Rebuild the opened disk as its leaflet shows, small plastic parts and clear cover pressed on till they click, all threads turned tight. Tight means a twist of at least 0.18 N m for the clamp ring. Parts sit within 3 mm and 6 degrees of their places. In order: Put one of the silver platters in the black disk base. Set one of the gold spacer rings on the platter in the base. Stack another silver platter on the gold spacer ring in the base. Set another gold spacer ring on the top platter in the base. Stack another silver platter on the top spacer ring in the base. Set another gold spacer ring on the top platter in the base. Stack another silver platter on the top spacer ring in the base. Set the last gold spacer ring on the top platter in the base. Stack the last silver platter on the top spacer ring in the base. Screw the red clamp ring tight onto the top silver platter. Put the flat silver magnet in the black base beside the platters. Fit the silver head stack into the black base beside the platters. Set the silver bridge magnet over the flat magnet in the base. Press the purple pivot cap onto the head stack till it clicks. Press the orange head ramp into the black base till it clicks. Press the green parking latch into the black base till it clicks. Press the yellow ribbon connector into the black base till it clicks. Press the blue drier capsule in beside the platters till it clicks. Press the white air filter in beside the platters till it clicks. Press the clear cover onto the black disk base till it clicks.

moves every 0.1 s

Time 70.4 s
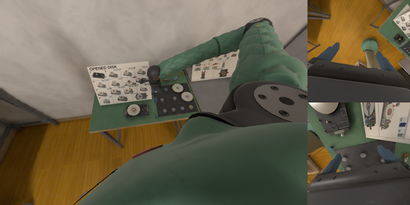C558 R505668372500600500486500599110e619565382 L330535274500600500586500551110e325518153 E468558

R546502532e538488478
R546504532
R545505531
R546506531
R546506530
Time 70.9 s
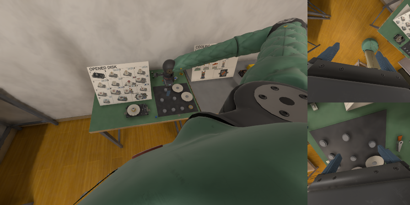C558 R529671388500600500486500599110e639561368 L330535274500600500586500551110e324518153 E468558

R546507529
R544509528
R542512526e513495488
R537517523
R529520519
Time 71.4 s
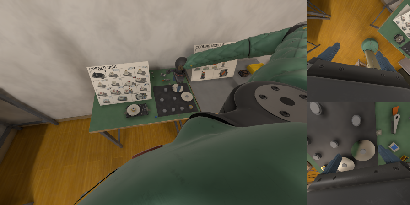C558 R550678402500600500486500599110e649558358 L330535274500600500586500551110e324517154 E468558

R520523512
R512522507
R506520503
R502514501
R501508499
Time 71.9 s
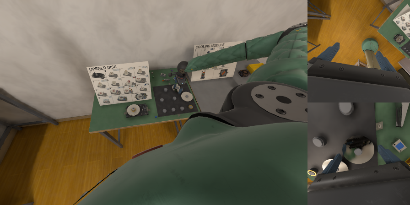C558 R555689405500600500486500599110e648561359 L330535274500600500586500551110e324517153 E468558

R500503498
hold
R500499499
hold
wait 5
R500498499500500500460
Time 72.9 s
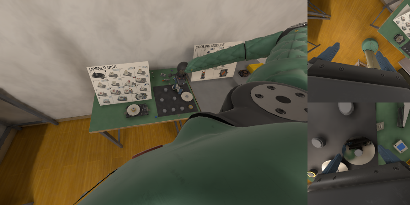C558 R555689405500600500486500599110e647561360 L330535274500600500586500551110e324517153 E468558

R500498499500500500460
R500499499500500500460
R500499499501500500460
R500499499501500500490
R500499499500500501490
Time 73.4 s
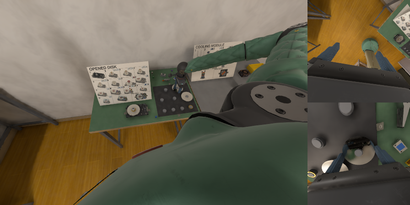C558 R554689405500600501486500599094e647561360 L330535274500600500586500551110e324517153 E468558

R501498499500500501490
R501497499500500500500
R500493499
R499486499
R496480496
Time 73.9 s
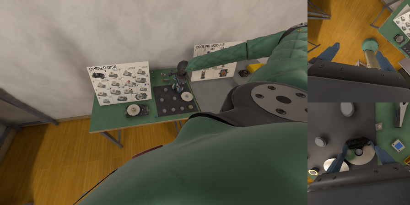C558 R554686404500600500486500599094e648560359 L330535274500600500586500551110e324517153 E468558

R490474491
R480473483
R469475476e490497511
R461481471
R457487469
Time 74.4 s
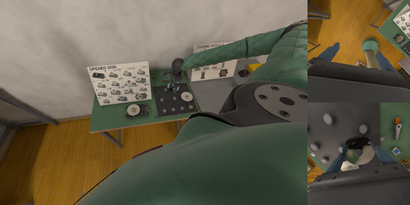C558 R539675394500600501486499599094e647559361 L330535274500600500586500551110e324517154 E468558

R455492467
R455494466e468509527
R455496466e464508529
R455497466e460509530
R455498468
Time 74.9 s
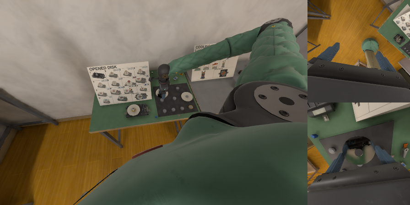C558 R516673377500600500486500599094e632563374 L330535274500600500586500551110e324517153 E468558

R454499469
R452500471
R452501472e446515527
R452501473e444514525
R452501472e442514523
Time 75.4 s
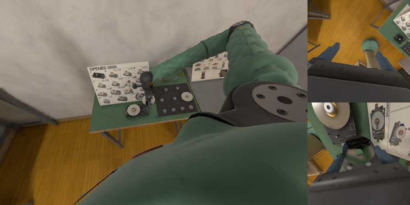C558 R490674363500600500486500599094e607571387 L330535274500600500586500551110e325517153 E468558

R455502474
R456502474
R462503477
R468504481e457513508
R475505485e464510506
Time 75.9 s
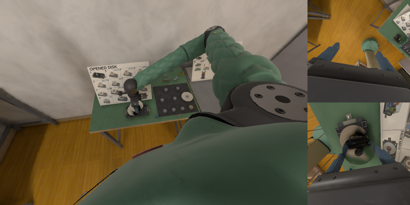C558 R469676351500600500486500599094e582579395 L331535274500600500586500551110e325517153 E468558

R483506489e473509503
R489506493e482507502
R494504496
R498502498
R500500498
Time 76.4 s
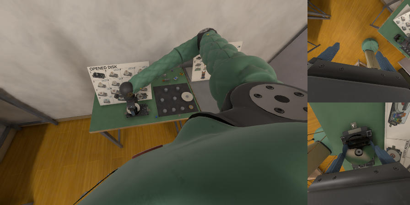C558 R464678349500600500486500599094e574581396 L331535274500600500586500551110e325517153 E468558

hold
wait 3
R502499500
hold
R503499500
R502499500
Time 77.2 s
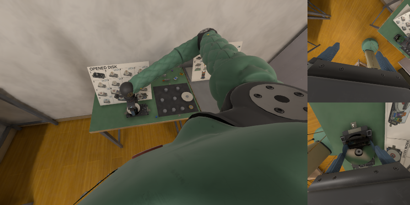C558 R465678349500600500486500599094e574581396 L331535274500600500586500551110e325517153 E468558

hold
hold
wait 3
R501501500
R501503500
R501505499
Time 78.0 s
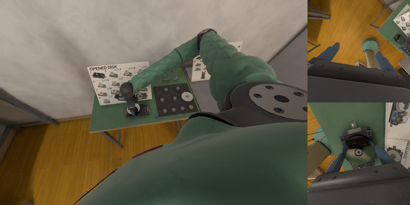C558 R465680349500600500486500599094e574582396 L331535274500600500586500551110e325517153 E468558

R501506499
R502506500
R502506500
R501505500
R501503499
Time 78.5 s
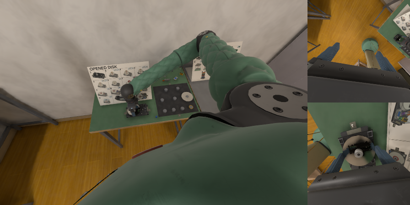C558 R465683349500600500486500599094e574584395 L331535274500600500586500551110e325517153 E468558

hold
hold
R501500499500500500510
R501500499500500500509
hold
hold
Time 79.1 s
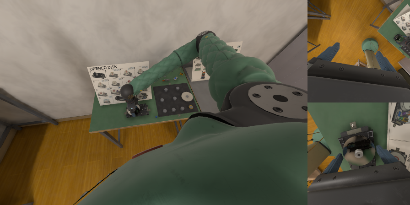C558 R464683349500600500486500599103e573584395 L331535274500600500586500551110e325517153 E468558

R502499500
R502497500
R502495500
R503490500
R505486500
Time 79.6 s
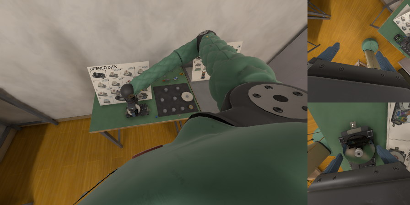C558 R465681349500600500486500599103e574583395 L331535274500600500586500551110e325517153 E468558

R515484501
R527483502
R541487503e538485495
R551492503e547485491
R557497504e555487486
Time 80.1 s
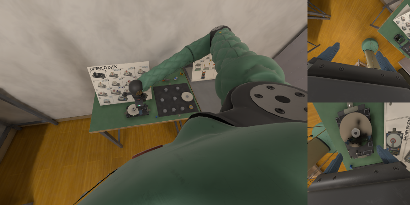C558 R480675350500600501486499599103e592577392 L331535274500600500586500551110e325517153 E468558

R559499504e557488482
R558499505e556486479
R558499504
R558499504
R557500504
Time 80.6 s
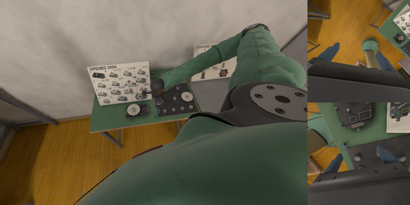C558 R510675352500600501486499599103e623570379 L330535274500600500586500551110e325518153 E468558

R559500504
R558499505
R558499505
R559499504
R558500504
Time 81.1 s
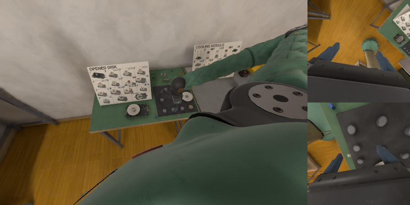C558 R540675354500600500486500599103e651561355 L330535274500600500586500551110e324517154 E468558

R557500504
R555501504
R550503504
R544507503e520489465
R534510502
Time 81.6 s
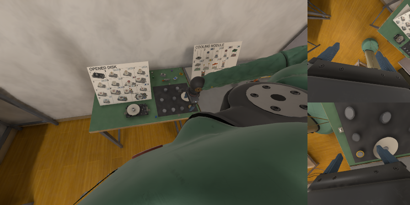C558 R567677356500600500486500599103e669552332 L330535275500600500586500551110e324517154 E468558

R524512502
R516512501
R509510500
R504506499
R501503499
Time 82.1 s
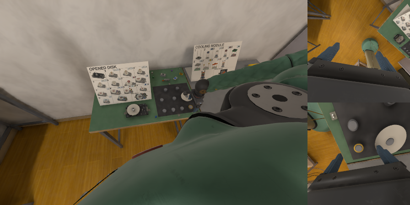C558 R574682357500600500486500599103e670551328 L329535275500600500586500551110e324517154 E468558

hold
hold
hold
hold
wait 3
R499499499
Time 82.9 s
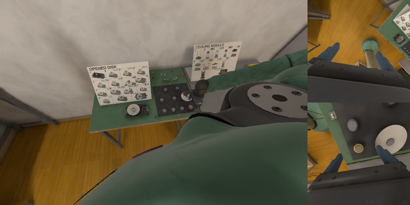C558 R574683357500600500486500599103e670551329 L330535275500600500586500551110e324517154 E468558

hold
hold
hold
R501502499500500500460
R501505499500500500460
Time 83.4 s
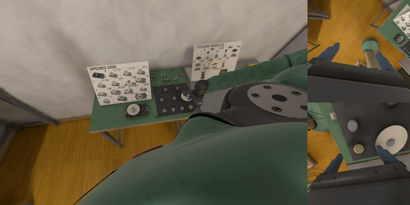C558 R574684357500600500486500599092e670551329 L330535275500600500586500551110e324517154 E468558

R500508500500500500460
R500509499500500500464
R500509499
R501507498
R501505499
